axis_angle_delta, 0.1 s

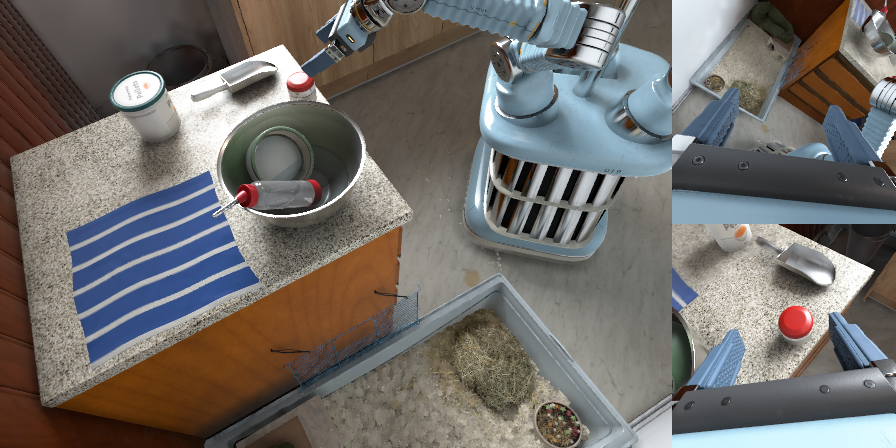R 380 -608 877, 4 -77 -64, -100 -5 0, 94. L 357 277 956, 57 -61 -56, -47 -79 39, 94. Camera 1038 -316 1402, -47 -23 -85, -29 95 -10

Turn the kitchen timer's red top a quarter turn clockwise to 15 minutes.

done
